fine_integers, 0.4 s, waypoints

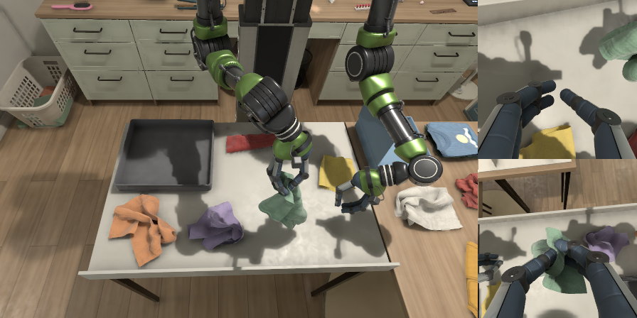R 514 -23 263, 45 0 -89, 0 -100 0, 0, tips 0 -5 146, 12 5 149, -12 15 145. L 497 179 105, 19 -42 -89, -45 -84 30, 6, tips 0 12 146, 12 -11 147, -12 -11 147. Base. Camera 828 -177 868, -55 5 -83, 4 100 3
51357,-2347,26315,30548,-63,7292,0,0,-505,14566,1152,544,14861,-1152,1456,14537,49694,17898,10537,26716,-5839,3989,608,0,1234,14555,1151,-1054,14653,-1152,-1114,14660,0,0,0

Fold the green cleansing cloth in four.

45897,-2293,29890,30361,-51,7883,0,0,246,14228,1151,-522,14437,-1152,1434,14532,50258,18629,10620,26087,-2917,2922,617,0,1201,14575,1151,-1081,14665,-1151,-1143,14619,-16,-2,1
